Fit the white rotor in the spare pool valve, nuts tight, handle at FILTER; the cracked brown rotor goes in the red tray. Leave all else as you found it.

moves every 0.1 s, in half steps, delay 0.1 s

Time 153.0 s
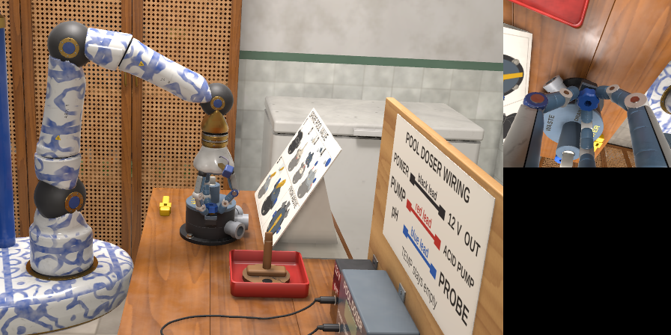C518 R485644620500600500401500512027t500479647i519511647m481510647e409553609

R500500500500534500500t500507497i489494495m512494495
R498500499499576502500t500508496i487492493m513493494
R498500499499602502500m511493495
R500500500500608500500t500510496i486493493m513493494
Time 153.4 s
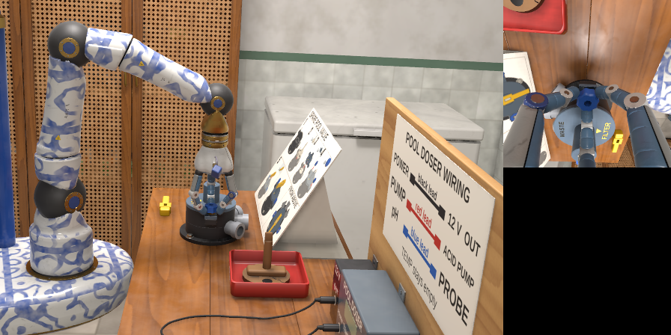C518 R485644620500600500412500548025t500479646i518510646m482510646e409553609

R500500500500608500500t500511495i484492492m514492493
R500500500499608502500t500512494m515492492
R500500500499610502500
R500500500500610500500t500512495i483491492
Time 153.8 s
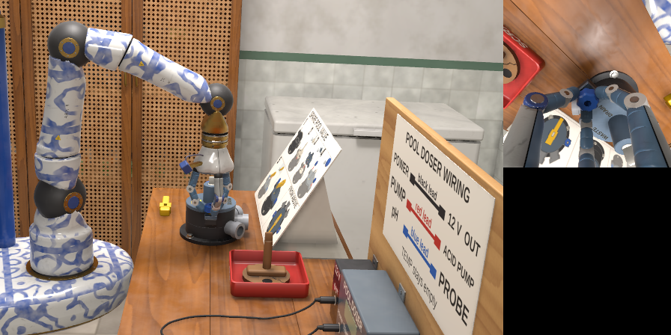C518 R485644619500600500476500597025t500480646i518510646m483509646e409553609

R500498500502608501500m515493493
R500498500500608503500
R500500500499610502500
R499500502500610500500
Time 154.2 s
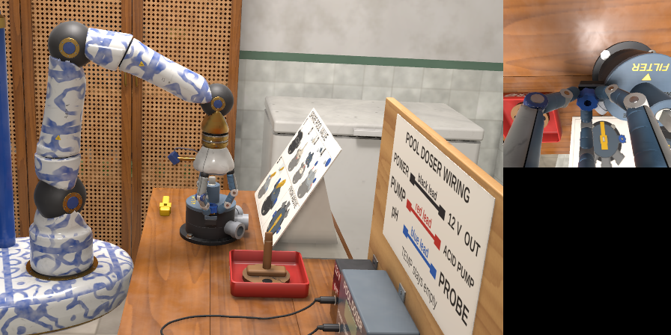C518 R485644619500600500555500584024t500480646i518510647m483509646e409553609

R499500502500608500500
R502500501499608502500
R502500501499610502500
R502500501500608500500
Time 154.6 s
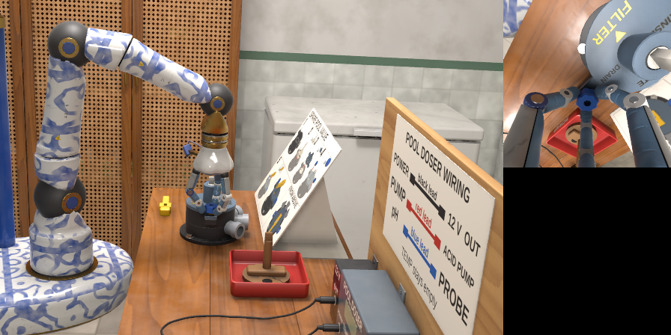C518 R485644619500600500599500517024t500479646i518510646m483508646e409553609

R502500501500608500500
R502500501500610500500
R502500501500610500500
R502500501500608500500
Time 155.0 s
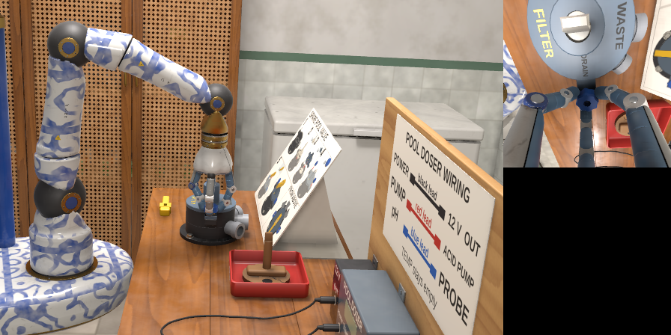C518 R485644619500600500579500439024t500479646i518510646m482508646e409553609

R502500501500608500500
R503500500500610500500
R503500500499610502500i485490491
R503500500499608502500
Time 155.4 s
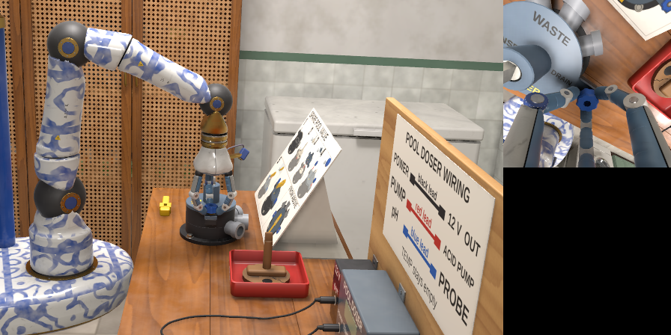C518 R485644620500600500509500400024t500480646i517510646m482508646e409553609

R501500498500608500500
R501500498500608500500t500511495i487491493m515494493
R501500498500610500500t500505498i494496497m507497497
R501500498500608500500t500499500i500501500m499500500
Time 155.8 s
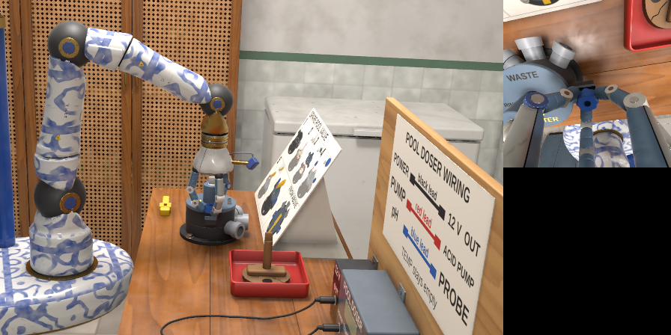C518 R485644620500600500433500426025t500480646i518510646m482509646e409553610

R501500498499576502500i500501500m499500500
R501500498499532502500t500498500i501501500m498501500
Rt500498500i501501500m498501500
Rt500496500i503502500m497501500
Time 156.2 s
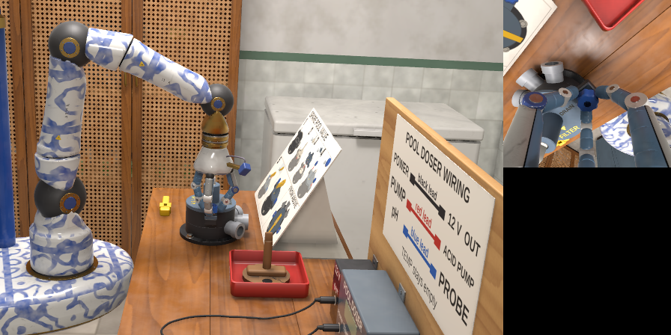C518 R485644619500600500407500462029t500477646i519511647m480510647e409553610

Rm497501500
Rt500498500i503502500m497502500
R500498500500474500500
R500498500501432498500m499502500
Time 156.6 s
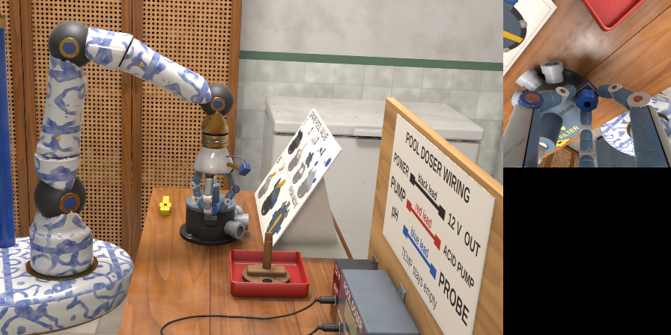C518 R485644619500600500408500460036t500474646i522513647m477512647e409553610

R500500500501402498500t500499500
R500500500501392498500
R500500500500392500500
R500500500500392500500
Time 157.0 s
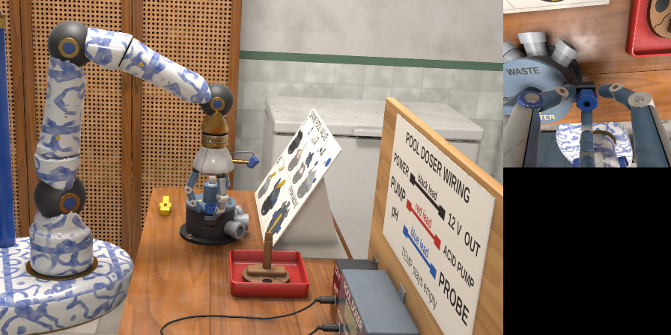C518 R485644619500600500458500409038t500473646i523514647m476513647e409553609

R500500500501392498500
R500500500501392498500
R500500500501392498500
R500500500500392500500
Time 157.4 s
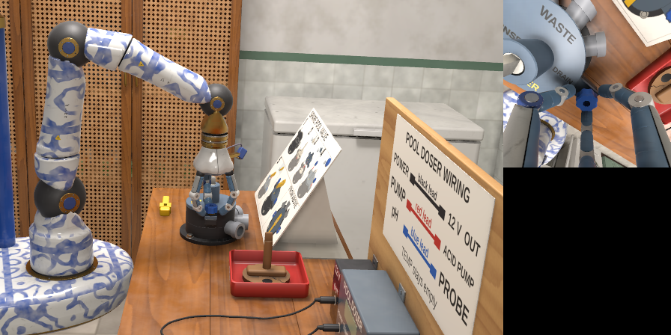C518 R485644619500600500538500408038t500473646i523514647m476513647e409553609

R500500500500392500500
R500500500501392498500
R500500500501392498500
R500498500500392500500
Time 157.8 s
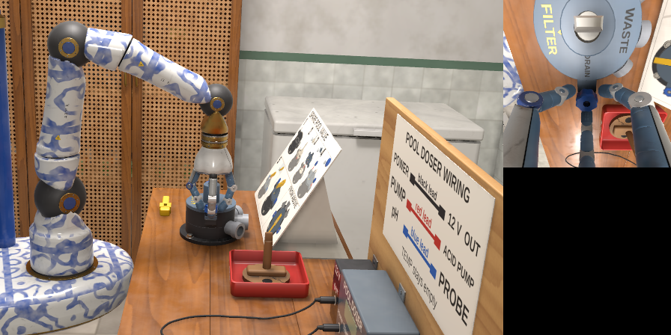C518 R485644619500600500594500465038t500473646i523514647m476513647e409553609

R500500500500392500500
R500500500500392500500
R500500500500392500500
R500500500500392500500
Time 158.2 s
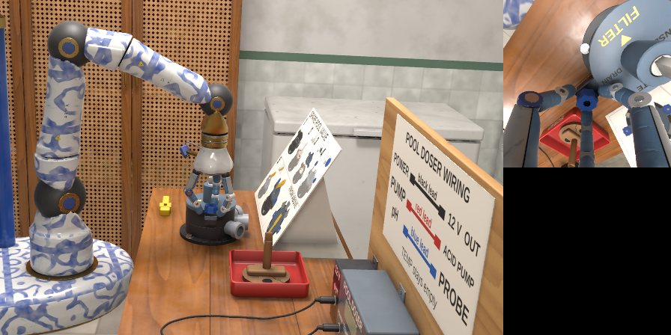C518 R485644620500600500589500545038t500473646i523514647m476513647e409553610

R500500500501392498500
R500498500501392498500
R500498500500392500500
R500500500500392500500
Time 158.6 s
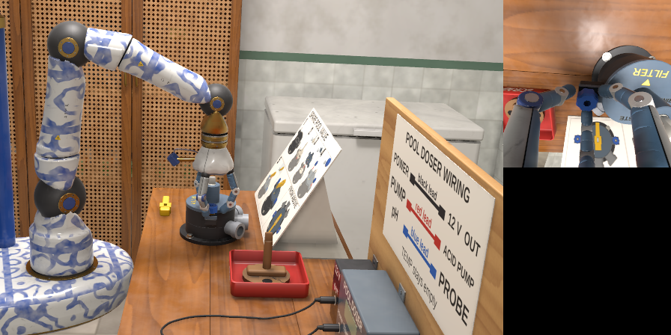C518 R485644619500600500528500596038t500473646i523514647m476513647e409553609

R500500500501392498500
R500500500501392498500
R500500500500392500500
R500500500500392500500
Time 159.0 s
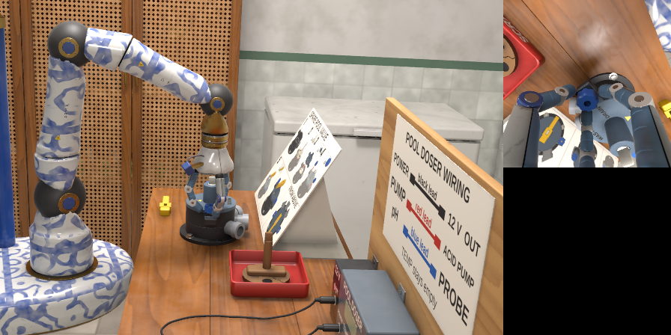C518 R485644619500600500449499586038t500473646i523514647m476513647e409553610

R500500500501392498500t500504500i496497500m504498500
R500500500501390498500
R500498500501416498500t500504500i496497500m504498500
R500498500501460498500t500504500i495497500m505498500
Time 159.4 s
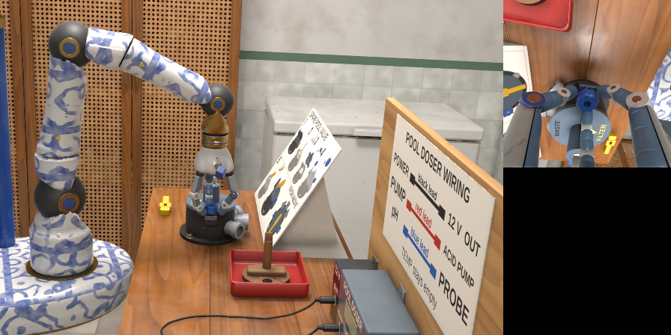C518 R485644620499600500403499522031t500476646i520511647m479512647e409553610

Rt500504500m504498500
Rt500504500i500500499m501500500
Rt500502499i496497498m504498498
R500502500499524502500t500507496i488493494m512494494
